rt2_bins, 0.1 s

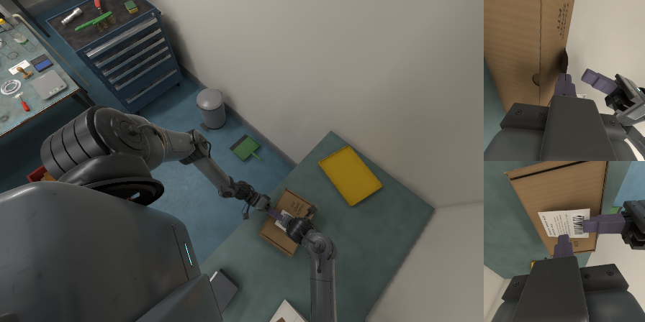R 397 10 962, 19 9 -98, -54 84 -2, 0. L 369 57 913, 52 -83 -20, 10 -17 98, 0. Base. Head 66 69. Camera 183 51 1821, 15 33 -93, 91 -41 0

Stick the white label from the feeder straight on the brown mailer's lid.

0 130 132 117 128 128 128 255 127 129 126 131 131 128 216 128 128 128 128 128
